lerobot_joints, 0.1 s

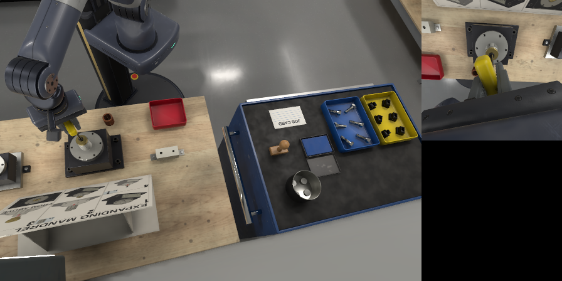R joints 70 34 67 -1 79 135, 229 -474 242, -1 -1 -100, -43 -90 1, 17. Torso joints 532. Base. Camera 631 -583 936, -9 39 -92, 84 52 14
{"j1.pos": 70.1, "j2.pos": 33.6, "j3.pos": 66.9, "j4.pos": -0.5, "j5.pos": 79.2, "j6.pos": 135.5, "grip.pos": 16, "t1.pos": 531.5, "forward.pos": 0.0, "left.pos": 0.0, "turn_left.pos": 0.0}

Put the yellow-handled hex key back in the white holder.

{"j1.pos": 70.3, "j2.pos": 33.2, "j3.pos": 65.5, "j4.pos": -0.3, "j5.pos": 81.2, "j6.pos": 134.0, "grip.pos": 0, "t1.pos": 531.5, "forward.pos": 0.0, "left.pos": -0.1, "turn_left.pos": 0.0}
